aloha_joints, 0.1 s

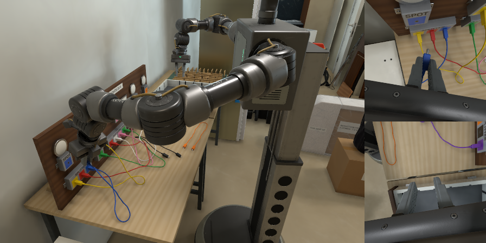R joints 93 80 -92 111 -80 13 40, 404 -469 1101, 4 27 -96, 99 -12 0, 32. L joints 79 41 -83 73 -62 -5 84, 679 308 1038, 34 -25 -91, -57 -82 1, 12. Torso joints 885. Base. Camera 298 962 1572, 6 -87 -49, -100 -6 0
[1.375, 0.709, -1.457, 1.274, -1.077, -0.090, 1.465, 0.11, 1.627, 1.388, -1.610, 1.940, -1.404, 0.228, 0.692, 0.29, 0.885, 0.000, 0.000, 0.000]

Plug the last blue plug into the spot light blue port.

[1.347, 0.634, -1.436, 1.212, -1.066, -0.238, 1.683, 0.00, 1.626, 1.387, -1.610, 1.938, -1.403, 0.228, 0.691, 0.29, 0.885, 0.000, 0.000, 0.000]
